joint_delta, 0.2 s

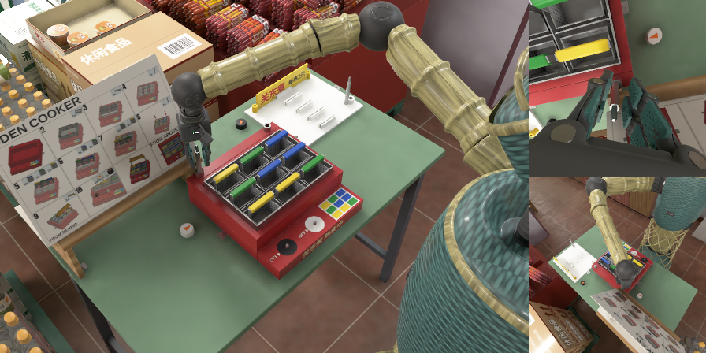R joints 107 22 67 83 -72 -76 -86, 840 -17 180, 0 0 -100, 61 79 0, 26. Torso joints 667. Base. Camera 79 664 1233, 41 -52 -75, -79 -61 0

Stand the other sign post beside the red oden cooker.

R517503510499512481496500 B500500500
